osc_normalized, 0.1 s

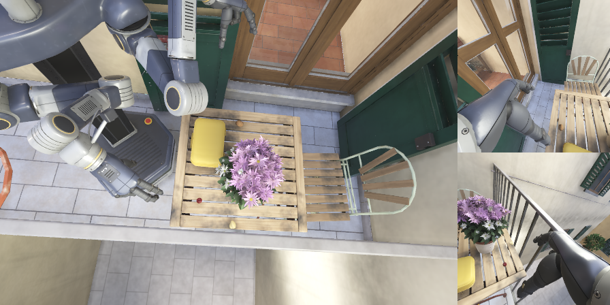R 464 -29 1049, 14 31 -94, 99 -1 15, 96, tips 15 -12 123, 24 105 124, 6 106 125, -10 40 66, -21 39 60. L 309 437 1148, 43 -4 -90, -14 -99 -3, 96, tips 15 12 123, 24 -106 124, 6 -106 125, -10 -40 66, -21 -39 60. Camera 661 -7 1710, -15 30 -94, 66 74 13

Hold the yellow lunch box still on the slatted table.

[0.034, 0.040, -0.059, -0.064, -0.039, 0.025, -1.00, 0.000, 0.000, 0.000, 0.000, 0.000, 0.000, 0.000, 0.000, 0.000, 0.000, 0.000, 0.000, 0.000, 0.000, 0.000, 0.000, 0.000, 0.000, 0.000, 0.000, 0.000, -1.00, 0.000, 0.000, 0.000, 0.000, 0.000, 0.000, 0.000, 0.000, 0.000, 0.000, 0.000, 0.000, 0.000, 0.000, 0.000]
